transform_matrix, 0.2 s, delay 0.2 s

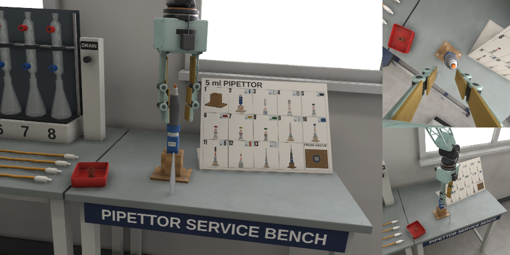R 700 431 203, 0 0 -100, 86 50 0, 54. Base. Camera 834 -448 430, -10 95 -29, 99 12 5
matrix: -0.505 0.863 0.003 0.700 0.863 0.505 0.000 0.431 -0.001 0.003 -1.000 0.203; gripper: 0.054
base: 0.000 0.000 0.000

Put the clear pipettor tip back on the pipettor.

matrix: -0.681 0.732 -0.003 0.711 0.732 0.681 0.000 0.364 0.002 -0.002 -1.000 0.172; gripper: 0.042
